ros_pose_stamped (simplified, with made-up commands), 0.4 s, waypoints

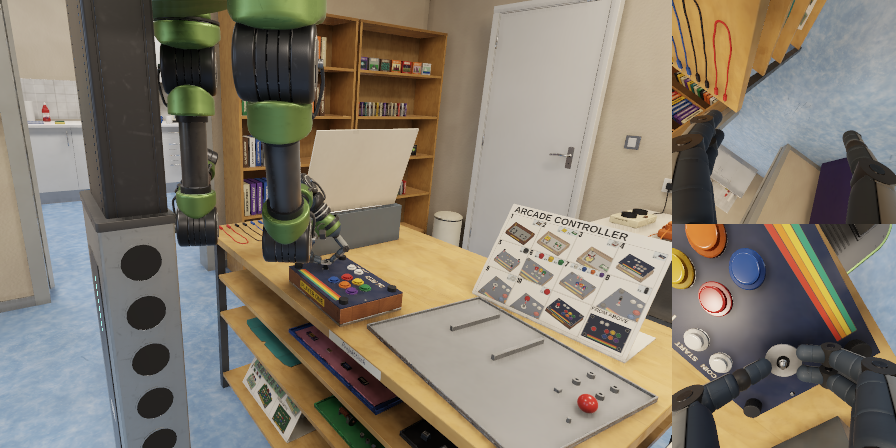R 434 154 877, 2 -2 -100, -82 57 -3, 23, tips 0 -21 129, 12 20 131, -12 19 131. L 166 595 941, 16 53 -83, -85 -36 -39, 126, tips 0 75 145, 12 -74 147, -12 -74 147. Base. Camera -236 -837 1366, 55 78 -29, 82 -57 4
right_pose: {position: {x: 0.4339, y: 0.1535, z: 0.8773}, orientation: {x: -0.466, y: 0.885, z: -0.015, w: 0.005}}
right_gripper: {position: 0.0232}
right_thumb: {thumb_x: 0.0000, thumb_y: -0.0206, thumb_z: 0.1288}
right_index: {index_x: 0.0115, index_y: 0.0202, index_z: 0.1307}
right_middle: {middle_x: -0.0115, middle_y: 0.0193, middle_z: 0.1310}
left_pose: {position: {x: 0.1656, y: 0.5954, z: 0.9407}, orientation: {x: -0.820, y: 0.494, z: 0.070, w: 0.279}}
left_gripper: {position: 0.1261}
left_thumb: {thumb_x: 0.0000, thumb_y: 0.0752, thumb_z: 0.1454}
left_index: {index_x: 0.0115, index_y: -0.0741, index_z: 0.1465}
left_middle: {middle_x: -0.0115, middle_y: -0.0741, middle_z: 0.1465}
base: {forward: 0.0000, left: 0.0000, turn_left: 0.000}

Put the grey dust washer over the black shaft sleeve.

right_pose: {position: {x: 0.4337, y: 0.1522, z: 0.8615}, orientation: {x: -0.466, y: 0.885, z: -0.015, w: 0.005}}
right_gripper: {position: 0.0085}
right_thumb: {thumb_x: 0.0000, thumb_y: -0.0176, thumb_z: 0.1268}
right_index: {index_x: 0.0115, index_y: 0.0163, index_z: 0.1289}
right_middle: {middle_x: -0.0115, middle_y: 0.0183, middle_z: 0.1310}
left_pose: {position: {x: 0.1655, y: 0.5955, z: 0.9406}, orientation: {x: -0.820, y: 0.494, z: 0.070, w: 0.279}}
base: {forward: 0.0002, left: 0.0002, turn_left: 0.000}
